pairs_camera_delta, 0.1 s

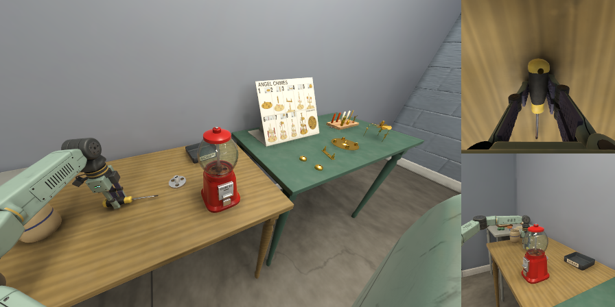R -456 190 620, 3 83 56, -27 -53 80, 31. Base. Camera 521, 0 -84 -55

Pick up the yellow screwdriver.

position x=+9 y=-27 z=-15 rotation rx=+2.5 ry=+2.7 rz=+2.3 grip=-13 | base forward=+0 left=+0 turn_left=+0.0
